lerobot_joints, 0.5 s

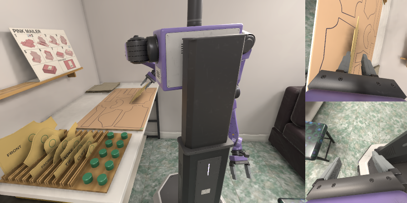R joints 17 6 -6 34 43 -33 -33, -79 -293 466, -65 14 -75, -1 98 19, 94. L joints 85 6 62 58 -51 -135 93, 549 194 912, -12 74 -66, 22 67 71, 34. Torso joints 816. Base. Camera -606 299 1286, 90 -13 -41, -17 -98 -7
{"right_j1.pos": 16.8, "right_j2.pos": 5.6, "right_j3.pos": -5.8, "right_j4.pos": 33.8, "right_j5.pos": 43.3, "right_j6.pos": -32.9, "right_j7.pos": -32.6, "right_grip.pos": 100, "left_j1.pos": 85.5, "left_j2.pos": 6.5, "left_j3.pos": 61.7, "left_j4.pos": 58.3, "left_j5.pos": -51.3, "left_j6.pos": -134.7, "left_j7.pos": 93.0, "left_grip.pos": 36, "t1.pos": 816.5, "forward.pos": 0.0, "left.pos": 0.0, "turn_left.pos": 0.0}

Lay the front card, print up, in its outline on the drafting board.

{"right_j1.pos": 16.8, "right_j2.pos": 5.6, "right_j3.pos": -5.8, "right_j4.pos": 33.7, "right_j5.pos": 43.3, "right_j6.pos": -33.0, "right_j7.pos": -32.6, "right_grip.pos": 100, "left_j1.pos": 83.3, "left_j2.pos": 4.1, "left_j3.pos": 61.3, "left_j4.pos": 55.5, "left_j5.pos": -52.5, "left_j6.pos": -133.4, "left_j7.pos": 92.6, "left_grip.pos": 36, "t1.pos": 816.5, "forward.pos": -0.1, "left.pos": 0.0, "turn_left.pos": 0.0}
